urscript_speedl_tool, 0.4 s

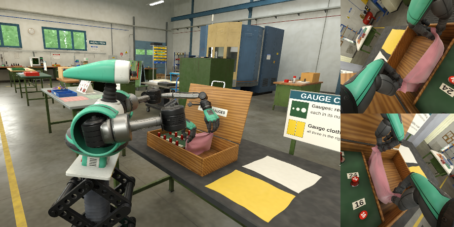R 116 442 1141, -1 100 1, 98 1 -19, 0, tips 16 33 124, 21 47 125, 7 45 125, -13 47 122, -27 49 109. L 256 426 1244, 13 99 11, -31 -7 95, 0, tips 14 -39 122, 22 -45 124, 3 -46 125, -13 -47 122, -28 -49 110. Base. Camera 573, 1 25 97, 100 -3 0

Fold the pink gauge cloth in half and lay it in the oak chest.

speedl(in_tool([-0.040, 0.048, 0.035, 0.03, 0.05, 0.00]), a=5) # right
rq_move(255) # right
set_thumb([0.000, 0.000, 0.000]) # right
set_index([0.000, 0.000, 0.000]) # right
set_middle([0.000, 0.000, 0.000]) # right
set_ring([0.000, 0.000, 0.000]) # right
set_little([0.000, 0.000, 0.000]) # right
speedl(in_tool([-0.015, -0.062, 0.039, -0.04, 0.02, 0.01]), a=5) # left
rq_move(255) # left
set_thumb([0.000, 0.000, 0.000]) # left
set_index([0.000, 0.000, 0.000]) # left
set_middle([0.000, 0.000, 0.000]) # left
set_ring([0.000, 0.000, 0.000]) # left
set_little([0.000, 0.000, 0.000]) # left
set_base([0.000, 0.000, 0.000])
